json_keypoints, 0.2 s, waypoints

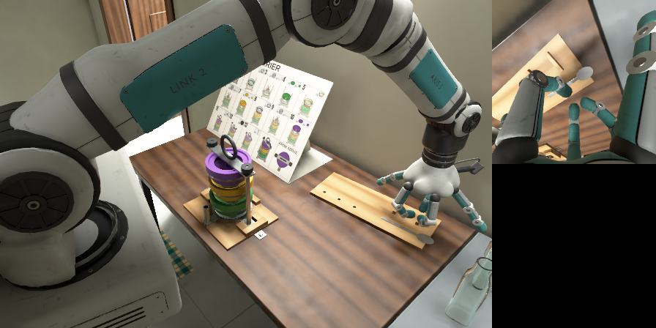R 723 -17 828, 0 0 -100, -95 -31 0, 21, tips 0 -19 133, 113 -37 129, 11 15 132, -11 15 133, -113 -36 129. Base. Camera 132 -368 1384, 35 74 -57, 89 -45 -3
{"arm": {"points": [722.6, -16.3, 948.2, 742.1, -10.4, 828.2, 703.0, -23.2, 828.3], "thumb": [0.0, -18.6, 132.6], "index": [112.7, -36.9, 129.0], "middle": [10.8, 14.9, 132.2], "ring": [-10.8, 15.4, 132.9], "little": [-112.7, -36.5, 129.1]}, "base": [0.0, 0.0, 0.000]}

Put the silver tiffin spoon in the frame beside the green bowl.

{"arm": {"points": [721.5, -13.8, 946.2, 741.1, -7.8, 826.2, 701.7, -20.7, 826.2], "thumb": [0.0, -18.8, 132.7], "index": [112.2, -36.7, 128.8], "middle": [11.1, 15.5, 132.6], "ring": [-11.2, 15.1, 133.1], "little": [-112.7, -36.1, 129.0]}}
